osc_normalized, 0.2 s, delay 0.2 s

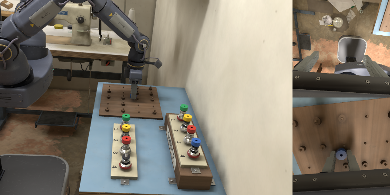R 535 -143 878, 0 0 -100, -2 -100 0, 26. L 356 207 1123, 0 0 -100, 0 -100 0, 110. Base. Camera 430 -1270 1451, 13 88 -46, 99 -9 11

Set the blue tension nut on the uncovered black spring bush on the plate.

[0.000, 0.003, 0.076, -0.002, 0.003, -0.002, 0.65, 0.000, 0.000, 0.000, 0.000, 0.000, 0.000, -1.00, 0.000, 0.000, 0.000]
